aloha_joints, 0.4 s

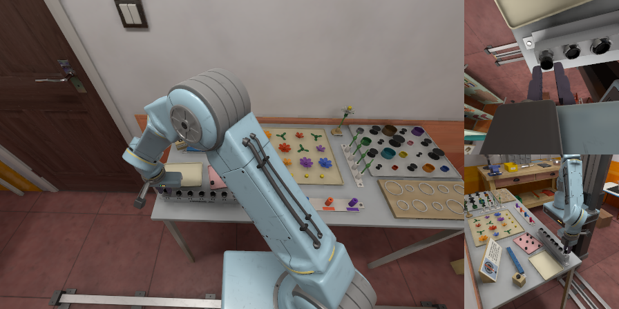R joints -47 42 12 101 -25 44 55, 362 431 76, 0 0 -100, -1 -100 0, 18. Torso joints 495. Base. Camera 16 186 697, 63 1 -77, 2 -100 0
[-0.818, 0.742, 0.205, 1.763, -0.430, 0.764, 0.968, 0.25, 0.495, 0.000, 0.000, 0.000]

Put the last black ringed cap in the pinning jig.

[-0.819, 0.747, 0.204, 1.762, -0.430, 0.762, 0.971, 0.24, 0.495, 0.000, 0.000, 0.000]
